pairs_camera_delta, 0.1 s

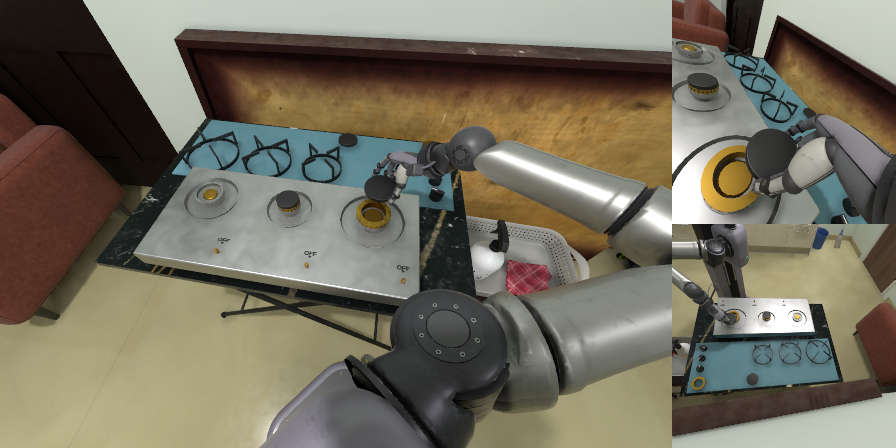R 105 -82 586, -38 64 67, -35 -77 53, 47, tips 13 0 104, 12 82 105, 5 37 53, -8 36 47. Base. Head -40 55. Camera 1295, 0 -57 -82

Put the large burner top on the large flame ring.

position x=-14 y=+29 z=-17 rotation rx=+0.0 ry=-3.2 rz=-4.5 grip=-15 thumb thumb_x=+1 thumb_y=+23 thumb_z=+0 index index_x=+1 index_y=-22 index_z=+1 middle middle_x=+0 middle_y=+0 middle_z=+0 ring ring_x=+0 ring_y=+0 ring_z=+0 | base forward=+0 left=+0 turn_left=+0.0 | head pan=+0.1 tilt=+0.0
